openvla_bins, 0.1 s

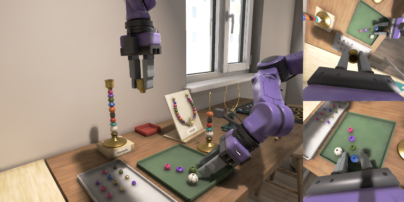R 150 184 543, -64 67 37, 31 -22 93, 38. L -24 -45 509, 4 98 22, 82 9 -57, 30. Base. Camera 332, -5 -98 -22

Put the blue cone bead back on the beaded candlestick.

128 128 128 128 128 128 102 128 128 128 128 128 128 0 128 128 128
